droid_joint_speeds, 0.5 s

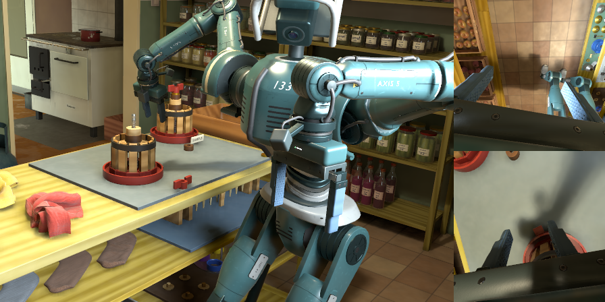R joints 41 140 -77 118 -81 70 147, 64 -602 984, -31 -16 -94, -28 96 -7, 57. L joints -20 117 26 96 115 -91 17, 410 430 1100, 0 0 -100, 0 -100 0, 110. Torso joints 389. Base. Camera 1024 998 1446, -60 -75 -29, -79 61 6

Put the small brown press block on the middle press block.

[0.46, 0.04, -0.87, -0.70, 0.17, -0.32, -0.53, 0.48, 0.00, 0.00, 0.00, -0.01, 0.00, -0.01, 0.00, 0.00, -0.003, 0.000, 0.000, 0.000]
